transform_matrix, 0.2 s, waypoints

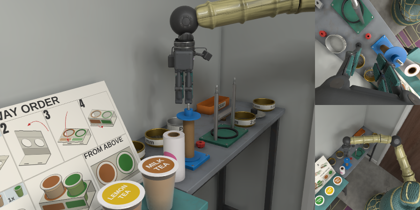R 828 45 186, 1 1 -100, -65 76 0, 45. Camera 168 714 462, 73 -61 -31, -65 -76 -4
matrix: -0.761 -0.649 0.008 0.828 -0.649 0.761 0.007 0.045 -0.010 0.000 -1.000 0.186; gripper: 0.045

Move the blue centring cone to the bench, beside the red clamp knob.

matrix: -0.760 -0.650 0.004 0.795 -0.650 0.760 0.005 0.071 -0.006 0.002 -1.000 0.218
